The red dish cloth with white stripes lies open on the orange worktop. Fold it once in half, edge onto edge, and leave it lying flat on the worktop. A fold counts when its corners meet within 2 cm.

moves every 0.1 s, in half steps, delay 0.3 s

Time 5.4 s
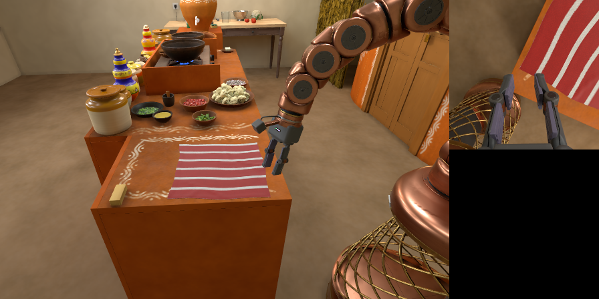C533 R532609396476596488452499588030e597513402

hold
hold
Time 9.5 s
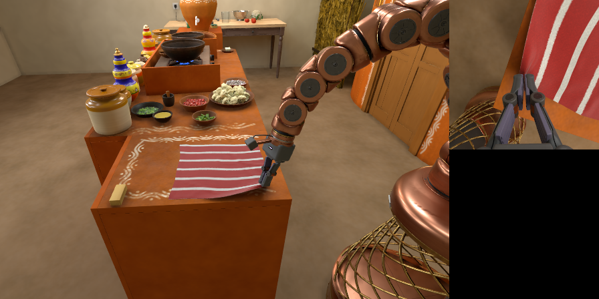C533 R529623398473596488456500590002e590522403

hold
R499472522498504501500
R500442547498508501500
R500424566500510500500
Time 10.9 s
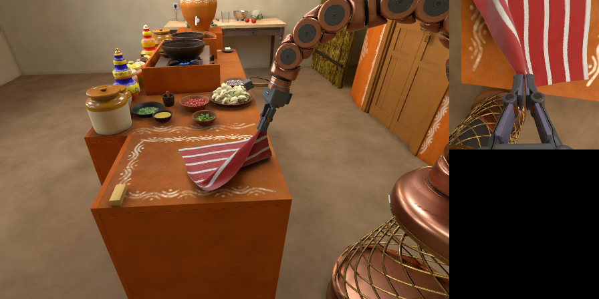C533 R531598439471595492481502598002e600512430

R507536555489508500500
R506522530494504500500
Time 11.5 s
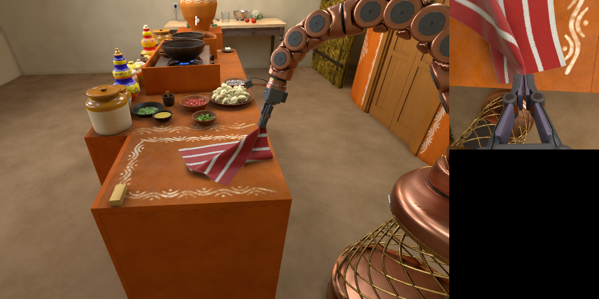C533 R534608460471594483492515599002e600520448

hold
hold
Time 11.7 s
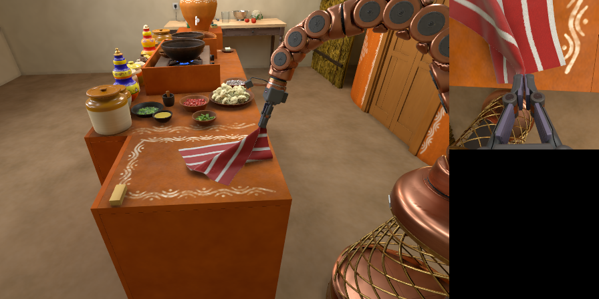C533 R534608460472594484492515599002e599520448

hold
hold
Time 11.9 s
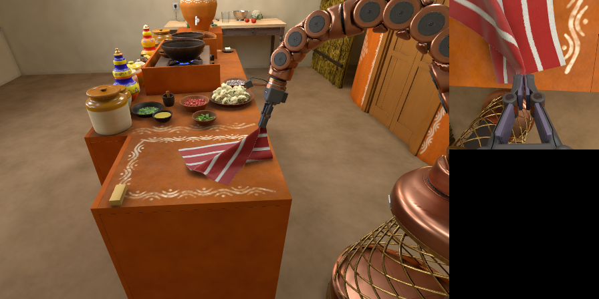C533 R534608460472594483492515599002e599520448

R493510517496502499500
R487520536489504500500
R485528552485506501500
R483528555485506501500
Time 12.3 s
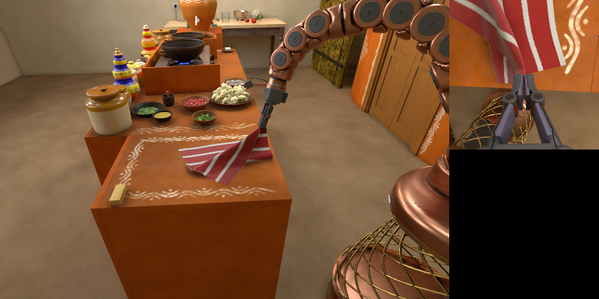C533 R533609461472594483493516598002e599521449

R483536555485506501500
R483536548488504502500
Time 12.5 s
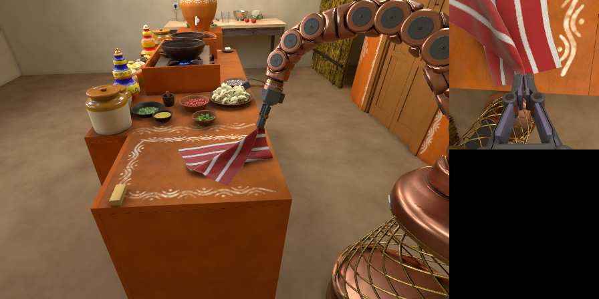C533 R532611466472593478495521598002e597525455

R487546541
R489548529
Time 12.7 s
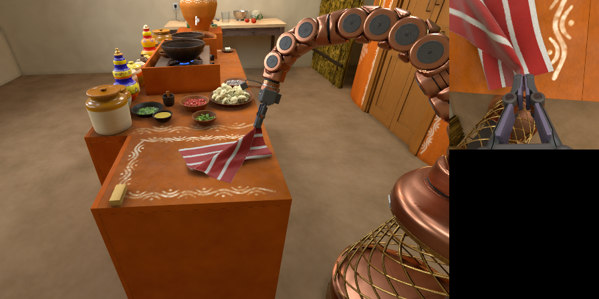C533 R530615472471592473496527596002e595531462

R495544517
R497532510500502500500
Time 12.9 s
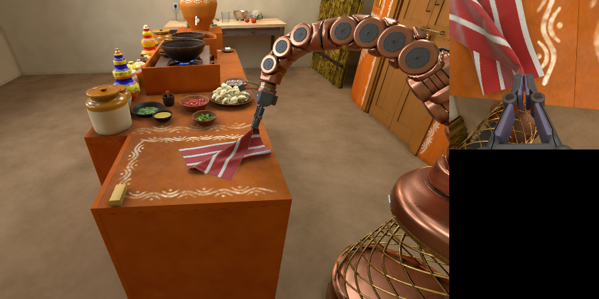C533 R528620476470591471497530595002e593537466

R499514504
hold
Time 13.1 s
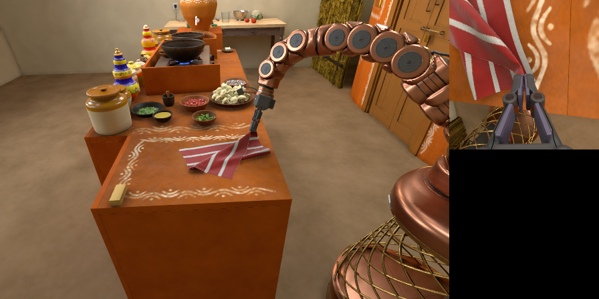C533 R528625478471591471497530595002e591541468

R500500500
hold
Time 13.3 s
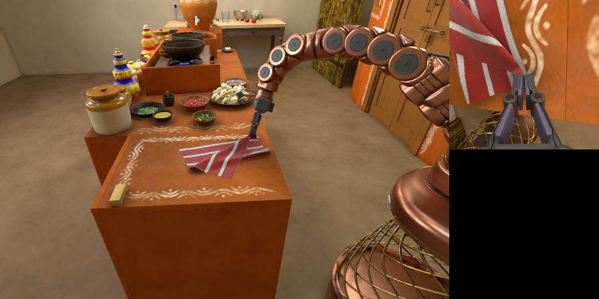C533 R527627479471591471498530595002e591542468

R500500500500500500528
hold
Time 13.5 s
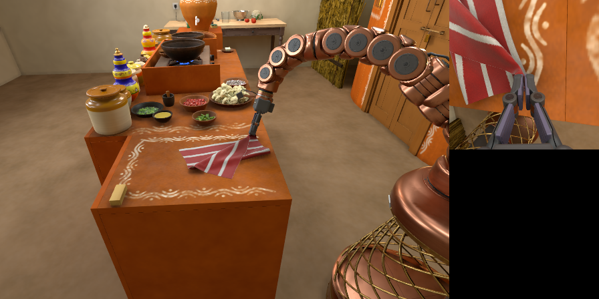C533 R527627479470591471498530595002e591542468

hold
hold
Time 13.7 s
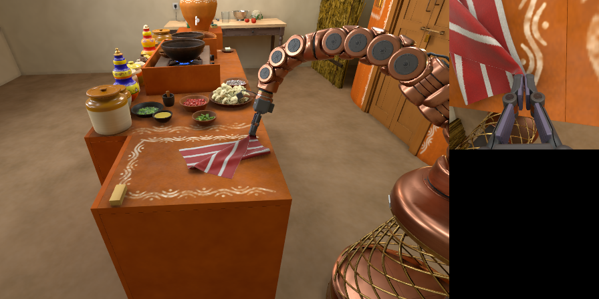C533 R527627479470591471498530595003e591542468

hold
hold
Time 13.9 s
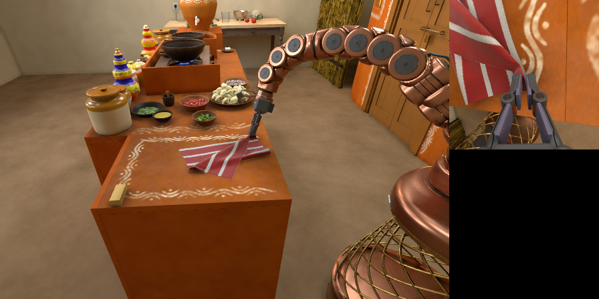C533 R527627479470591471498530596014e591542468

R500496500
R499478503
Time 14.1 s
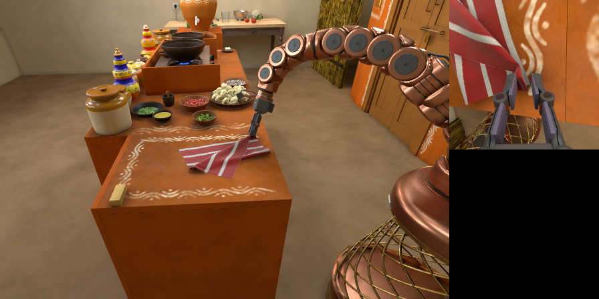C533 R527627479470591471498530595030e591542468

R497458503500498500500
R494450494503492501500
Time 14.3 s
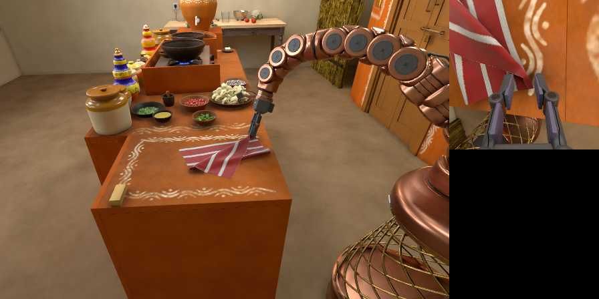C533 R527627479470591471498530595030e591542468

R489454476505486502500
R481470454506478504500
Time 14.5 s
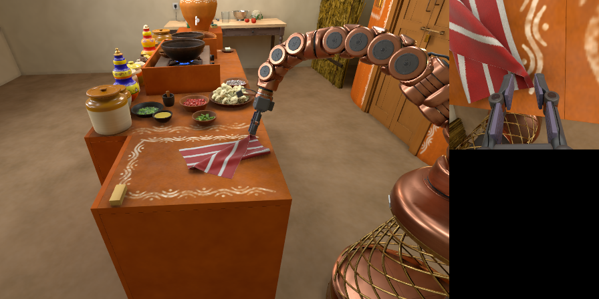C533 R527623479470591471497530596030e591540468

R477484434508470504500
R475494424510466503500
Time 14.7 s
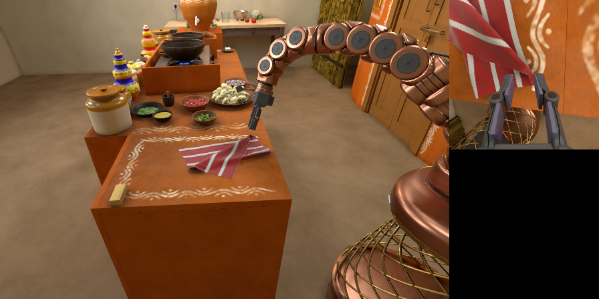C533 R526618477471591471493528596030e591537466

R475492424510466505500
R476492426508466506500
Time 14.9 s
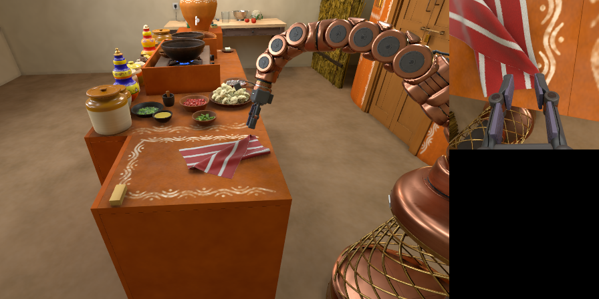C533 R524616470473592471482525595030e589535461

R476492426508466506500
R476492428508466506500
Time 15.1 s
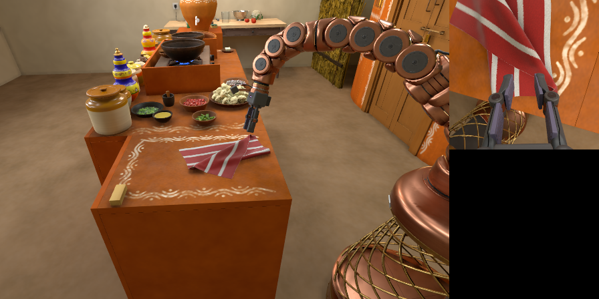C533 R521615462475592471470521593030e586534456

R475492424508466506500
R476492426510466505500
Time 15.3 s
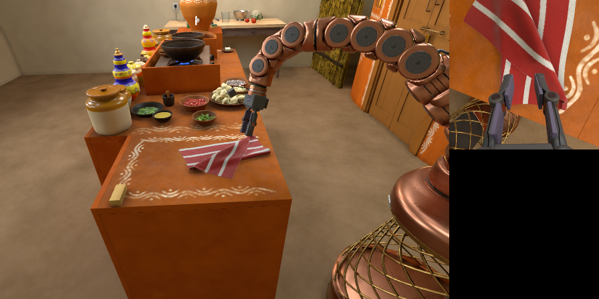C533 R519614454477593471458517589030e584533451

R476492426510466505500
R476490426508466506500
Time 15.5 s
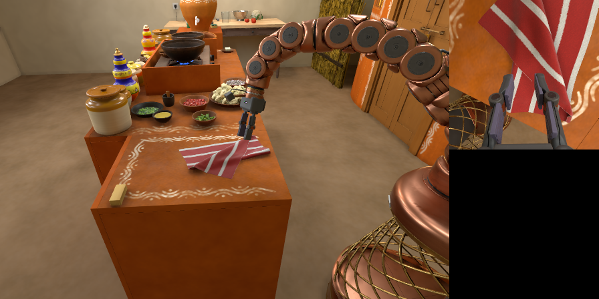C533 R516613446479593472447513584030e581532445

R476490428508468506500
R478492431508470506500
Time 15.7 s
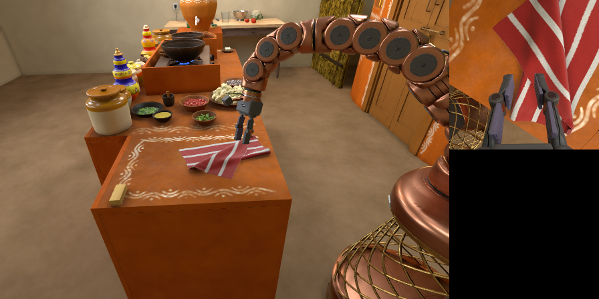C533 R513612438481594473436509577030e578531439

R481494439508472504500
R486496454506478504500
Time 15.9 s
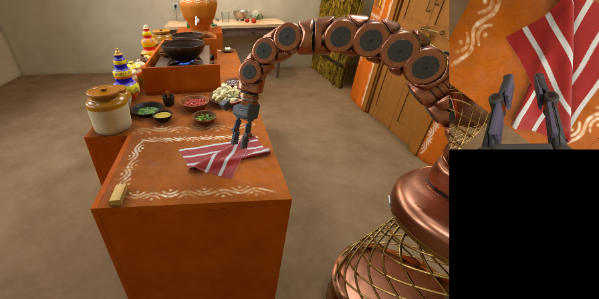C533 R511611431482595474428505569030e576531433

R490498465503484503500
R496498482
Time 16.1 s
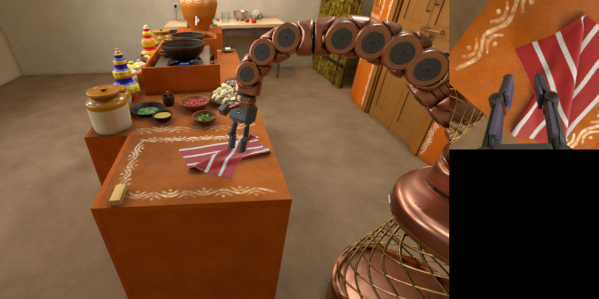C533 R509611424483595475421502561030e574531428

R498500494500498500500
hold
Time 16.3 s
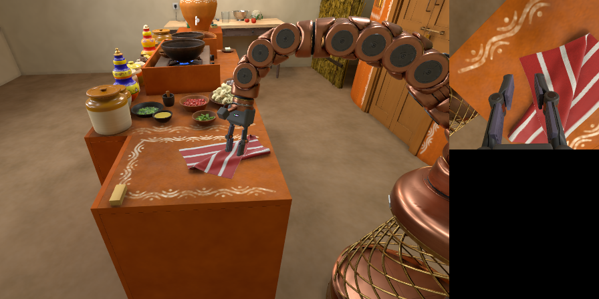C533 R507610420483596476417500556030e573531425

hold
R497518492
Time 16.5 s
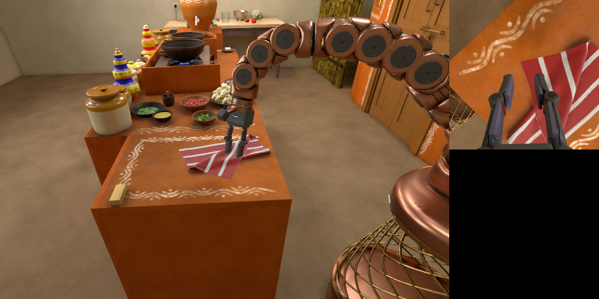C533 R507610419484596476416500555030e573531425

R493536486
R487552481
R484558480
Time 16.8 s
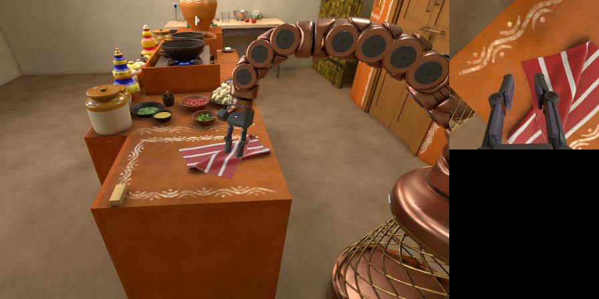C533 R507610419484596475416500555030e572532425

R488560483
R494552489
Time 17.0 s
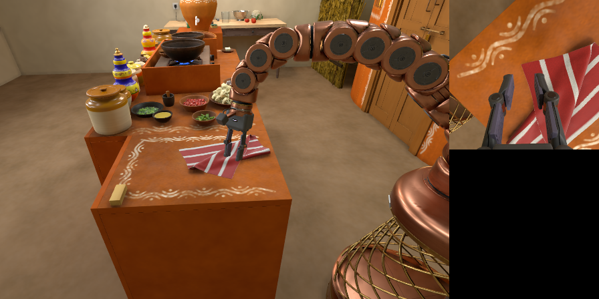C533 R506615417484596475416500555030e570535424

R497540497
R497528499
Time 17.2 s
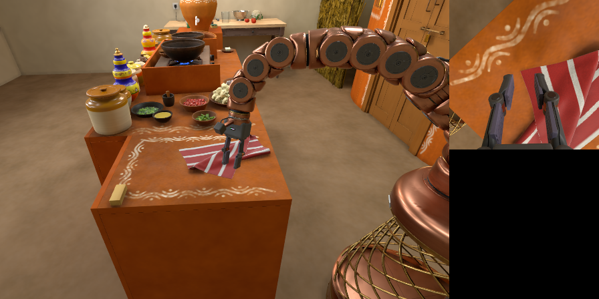C533 R504622415484596475416500555030e568539423

R500514500
R502506499
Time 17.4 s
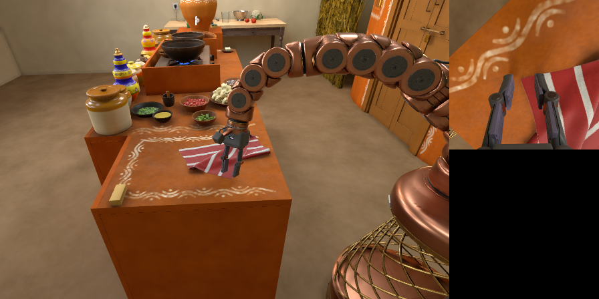C533 R504627414484596475416500555030e567542422

hold
hold
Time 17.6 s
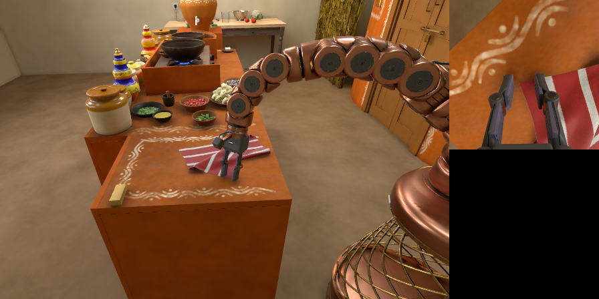C533 R503629414483596475416500555030e567542422

R498506501499500498491
R497506503
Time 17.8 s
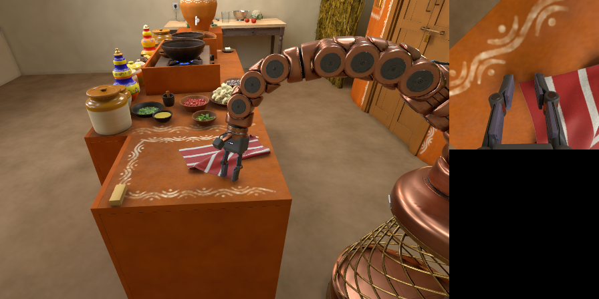C533 R504629414483595476416499555030e567542422

R497506503
R498506501
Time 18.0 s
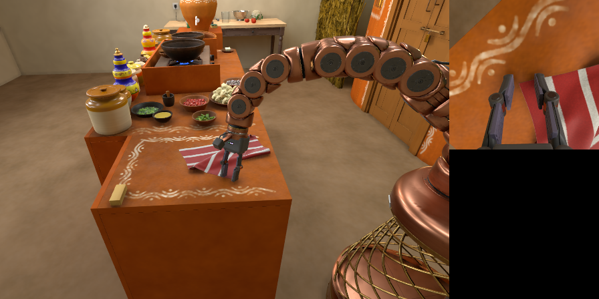C533 R504629414483596476416499555030e567542422

hold
R500506500
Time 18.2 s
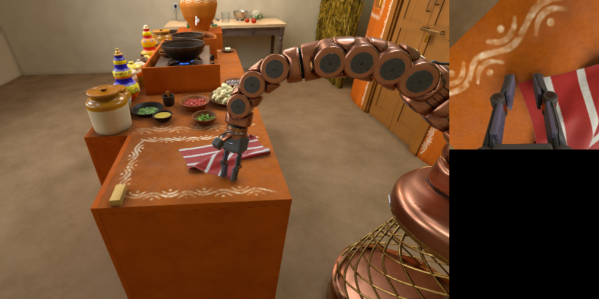C533 R503630415483596476417499555022e566543422

hold
hold
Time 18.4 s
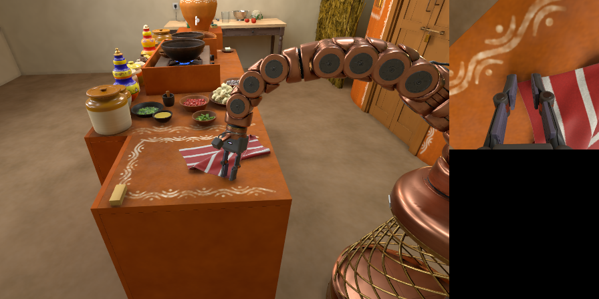C533 R503630415483596476417499555021e566543423

R498506501499500498492
R497506503
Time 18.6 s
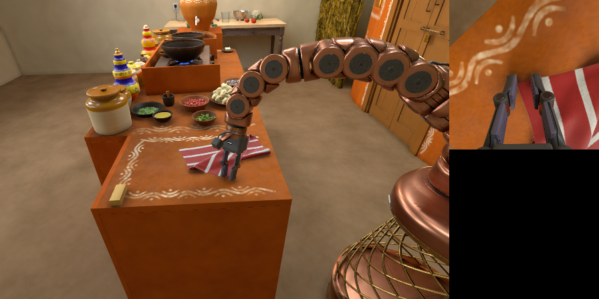C533 R503630415483596476417499555021e566543423

R497506503
hold
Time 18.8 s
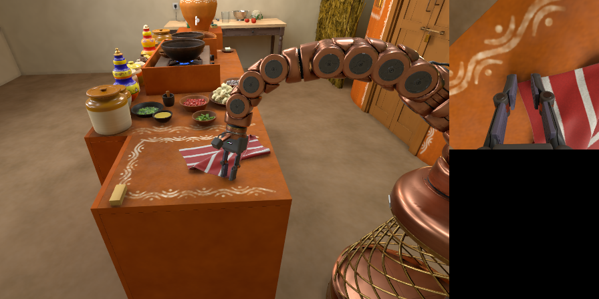C533 R502630415483596476417500555020e566543423

R500506500
hold
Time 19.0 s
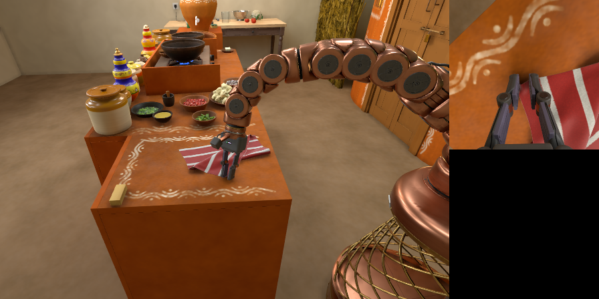C533 R502630415484596476417500555013e566544423

hold
R499506503500498500494
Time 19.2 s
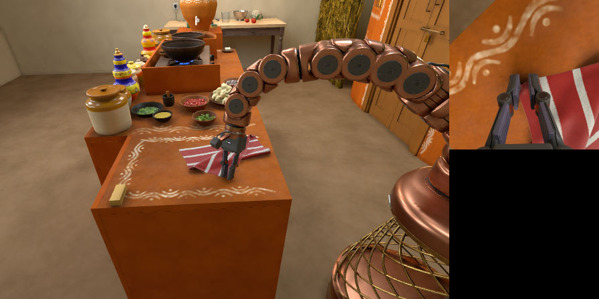C533 R502630415484596476417500555013e566544423

R495506504500498500494
R495506504500500500494
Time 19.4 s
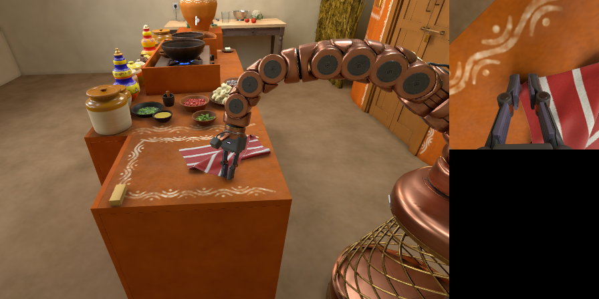C533 R502630415484596476417500555013e565544423

R497506503
R498504501497500499495
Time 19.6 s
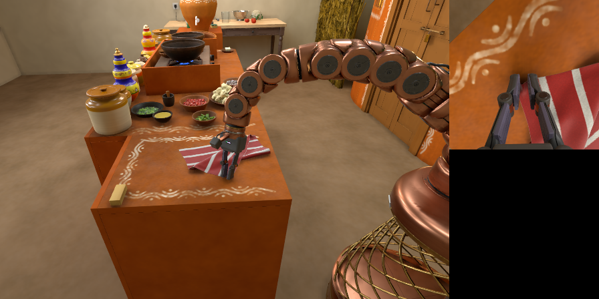C533 R501630416483596476416499554008e565544423

R499502503
R498494507
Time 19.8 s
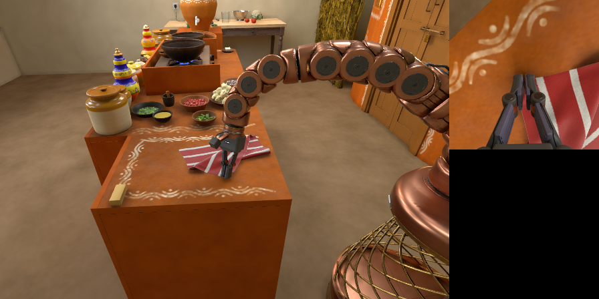C533 R501630416483596476416499555003e565544423

R496484512
R493470517
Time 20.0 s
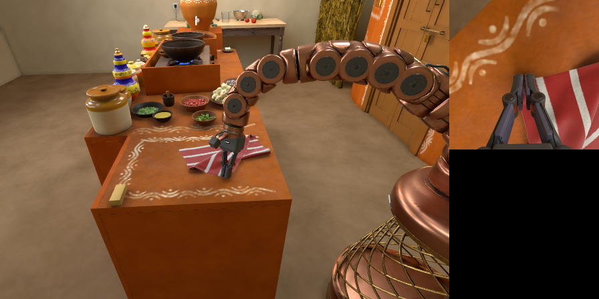C533 R501630416484595475416500555003e565545424

R494466519
R496476514
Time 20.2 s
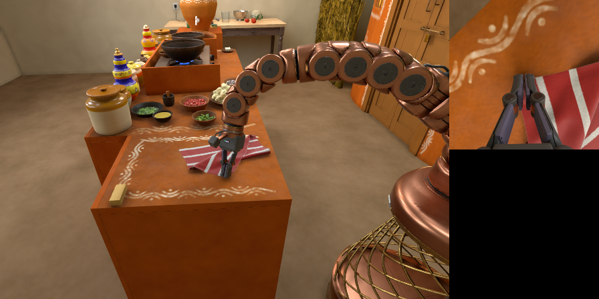C533 R500628417484595475416500555002e565545425

hold
hold
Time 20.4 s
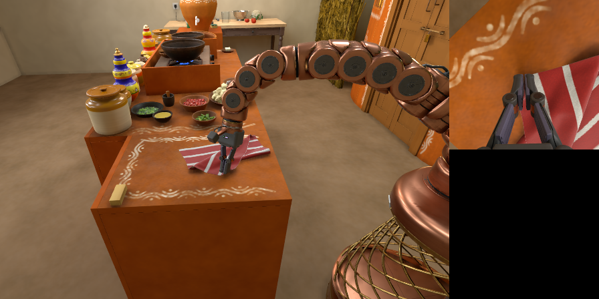C533 R500625419484595475416500555002e565544426

hold
R491488512497510503500
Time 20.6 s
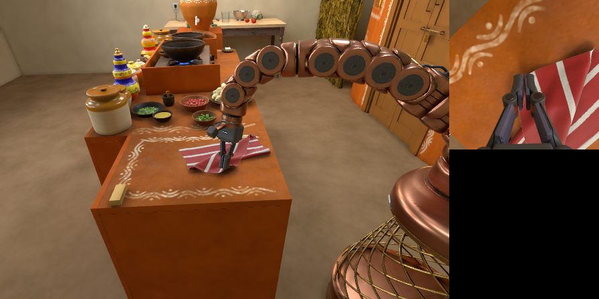C533 R499624420484595475416500555002e565543427

R483476523492518507500
R476468534487524511500
R473466537485528512500
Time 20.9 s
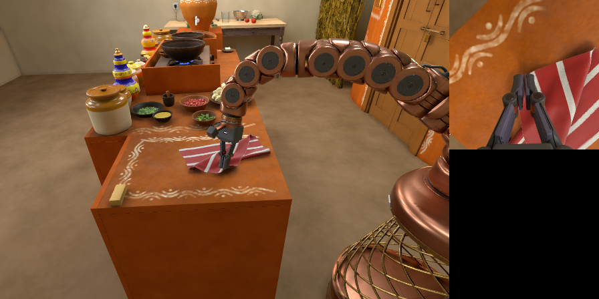C533 R499624420484595475417500555002e565543427

R472462540485530512500
R471462538485528512500
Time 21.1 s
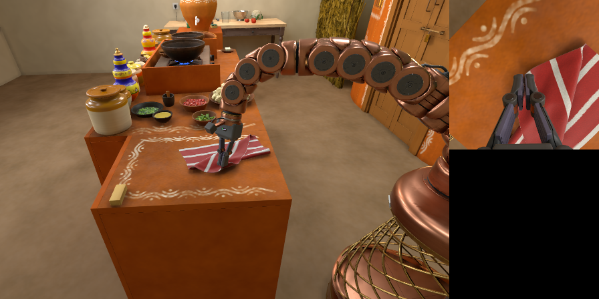C533 R497620423479594473421500561002e566542430

R472468540485528512500
R468474541485530512500
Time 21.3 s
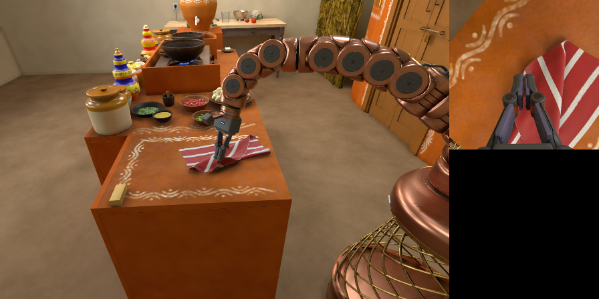C533 R494617427472591470428501570002e568542434

R463486539486530514500
R460496537486530514500
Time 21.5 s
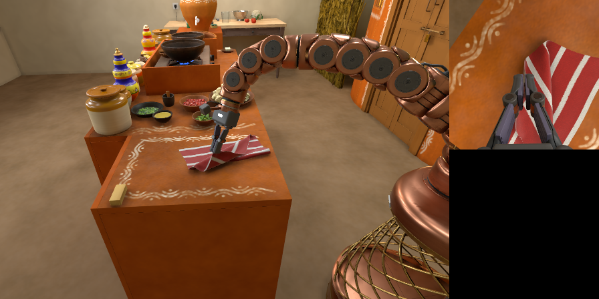C533 R491613431465588468436502576002e569542437

R458504536486530514500
R458506536486530514500
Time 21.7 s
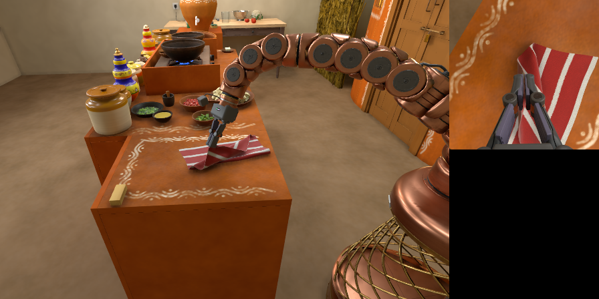C533 R487610436458585468444504583002e569543440

R458510538486530514500
R458516543483530512500
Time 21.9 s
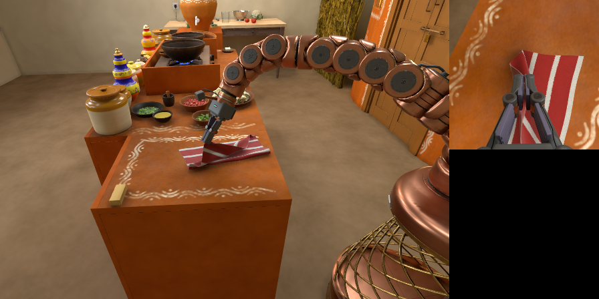C533 R483610439451581468453506588002e569545442

R458524549481528511500
R457530551481526511500e486568520
